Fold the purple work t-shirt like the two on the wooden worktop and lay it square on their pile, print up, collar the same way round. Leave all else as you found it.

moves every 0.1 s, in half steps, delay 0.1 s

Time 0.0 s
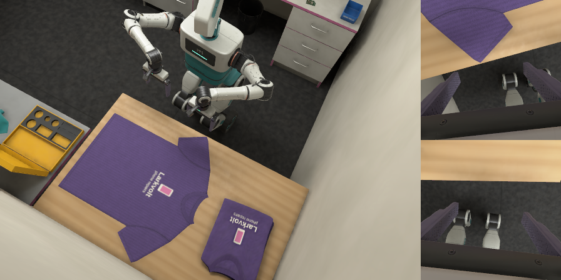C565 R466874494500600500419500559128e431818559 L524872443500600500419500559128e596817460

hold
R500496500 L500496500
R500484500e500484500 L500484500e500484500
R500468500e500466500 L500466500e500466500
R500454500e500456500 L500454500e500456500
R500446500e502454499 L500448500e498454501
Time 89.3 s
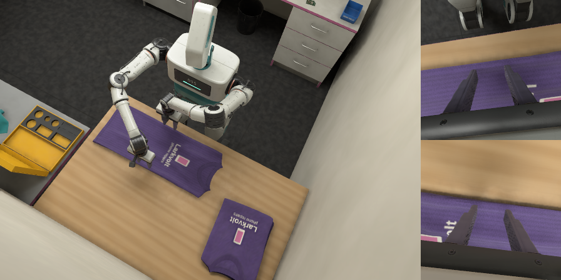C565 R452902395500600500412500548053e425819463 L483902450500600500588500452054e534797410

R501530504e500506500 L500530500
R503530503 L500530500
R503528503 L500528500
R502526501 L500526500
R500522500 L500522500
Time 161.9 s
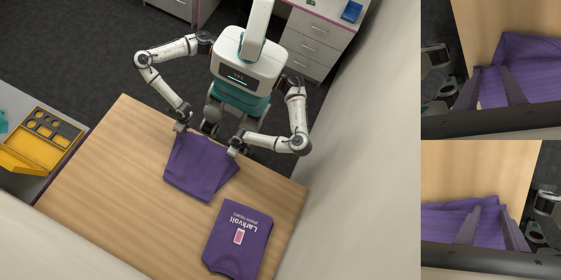C565 R500912443498600496548505588035e452807488 L569912410498600497452496412036e627805384

R498508499500500500496 L499508498500500500496
R497508497 L499508496
R497508497500500500495 L499508496499500498495
R497508495 L498508494
R495508495501500502495 L498508494500500500496
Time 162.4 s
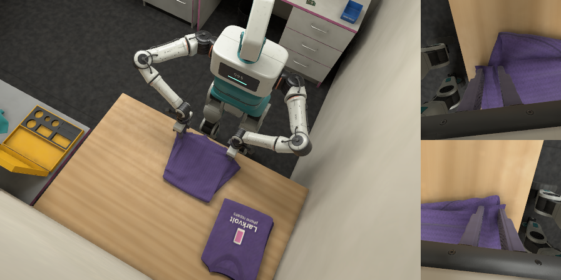C565 R500912442498600495548505588028e452807488 L568912410499600496452496413028e627805384

R495508495 L498508494
R497508495502500499495 L498508494502500499495
R494508493 L498508492
R494510493500500500496 L498508492499498498496
hold
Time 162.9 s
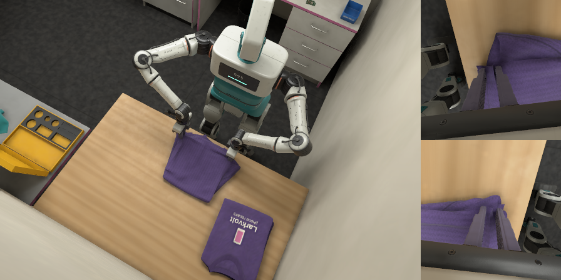C565 R499912441498600496548505588016e452807487 L568912408498600497452497413017e627805384

R497508495501502502495 L498508494500500500494
R494510493 L498508492
R494510493500500500496 L498508492500500500496
L498508492
R495510495 L498508492498500499495
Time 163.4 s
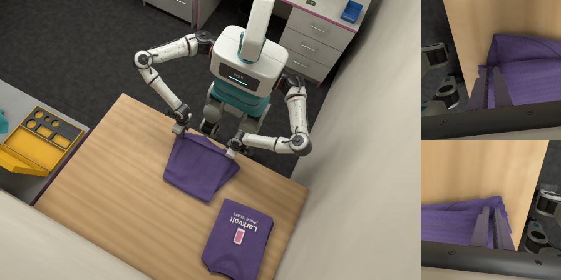C565 R499912440498600496548505587009e453807487 L567912408498600497452497413010e627805384

R494510493 L498508492498500499495
hold
R495510495 L498508494
L500508492
hold
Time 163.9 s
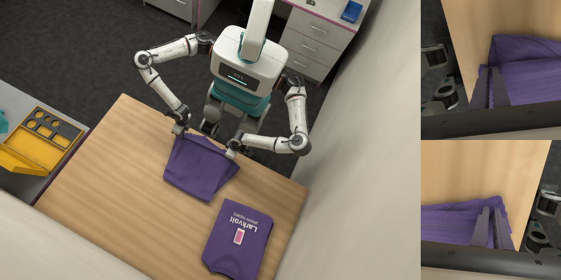C565 R498912439498600496548505588009e453807487 L567912407499600497451497413007e626805384

R497510497
hold
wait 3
R497500497 L499498496
R497490497 L499488496
R497480497501500502495 L498476494
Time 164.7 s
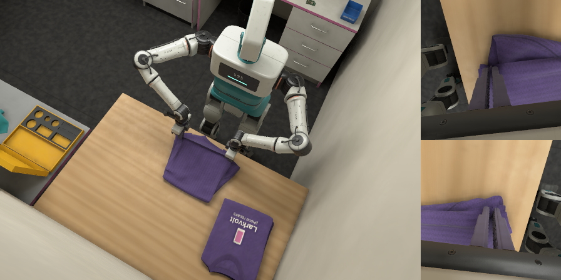C565 R498911439498600496548505588008e453807487 L567912406499600497452497413007e626804384

R499468496 L498466494
R498462494 L498460494
R498462492 L496458493
R495462489 L493458487
R492460486 L492458484
